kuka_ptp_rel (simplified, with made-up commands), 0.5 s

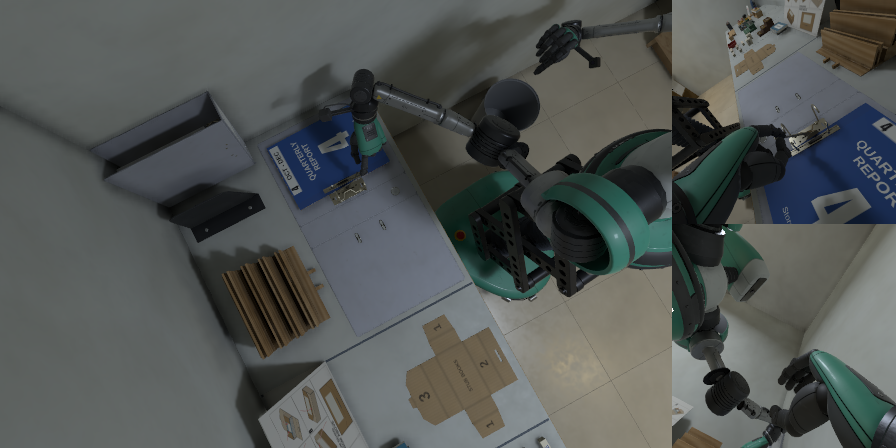R joints 61 50 -95 89 -154 -83 -136, 370 -53 1018, -17 99 -1, -1 1 100, 30, tips 15 24 124, 21 70 125, 4 70 125, -12 70 121, -27 72 109. L joints 58 -12 50 71 -74 -114 128, 470 428 895, 16 13 -98, 98 -11 15, 0, tips 33 -78 95, 30 -110 121, 5 -40 64, -10 -38 59, -22 -37 55. Torso joints 288. Base. Camera 206 653 2008, 11 -6 -99, -54 -84 -1

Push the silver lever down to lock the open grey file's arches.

R: PTP_REL {A1 -0.04, A2 -0.04, A3 -0.01, A4 -0.10, A5 0.00, A6 -0.07, A7 0.00}
L: PTP_REL {A1 -5.67, A2 -0.50, A3 -4.51, A4 -0.36, A5 6.83, A6 -0.16, A7 5.28}
L: GRIP(0.2)
SET_base({forward 0.1, left 0.0, turn_left -0.05})
